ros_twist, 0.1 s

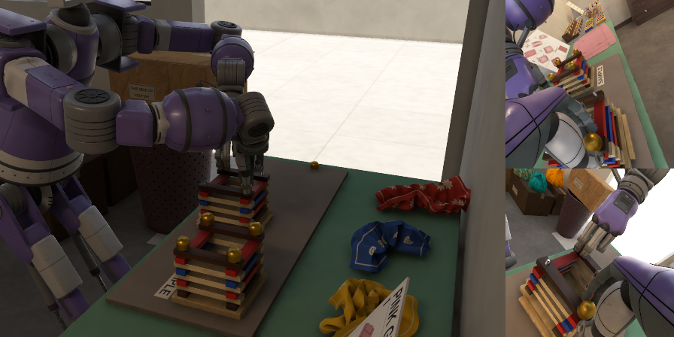R 517 -26 138, 0 0 -100, -36 93 0, 28, tips 14 25 124, 24 68 125, 7 68 125, -10 41 60. L 416 78 138, 0 0 -100, -36 93 0, 28, tips 16 -25 125, 24 -69 126, 6 -68 125, -10 -41 66. Base. Camera 922 -1007 634, -34 85 -39, 93 37 1

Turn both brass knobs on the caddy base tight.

right_twist: {linear: {x: 0.000, y: 0.000, z: 0.000}, angular: {x: 0.00, y: 0.00, z: 0.00}}
right_gripper: {position: 0.027}
right_thumb: {thumb_x: 0.000, thumb_y: 0.000, thumb_z: 0.000}
right_index: {index_x: 0.000, index_y: 0.000, index_z: 0.000}
right_middle: {middle_x: 0.000, middle_y: 0.000, middle_z: 0.000}
right_ring: {ring_x: 0.000, ring_y: 0.000, ring_z: 0.000}
left_twist: {linear: {x: 0.000, y: 0.000, z: 0.000}, angular: {x: 0.00, y: 0.00, z: 0.00}}
left_gripper: {position: 0.028}
left_thumb: {thumb_x: 0.000, thumb_y: 0.000, thumb_z: 0.000}
left_index: {index_x: 0.000, index_y: 0.000, index_z: 0.000}
left_middle: {middle_x: 0.000, middle_y: 0.000, middle_z: 0.000}
left_ring: {ring_x: 0.000, ring_y: 0.000, ring_z: 0.000}
cmd_vel: {linear: {x: 0.000, y: 0.000}, angular: {z: 0.00}}
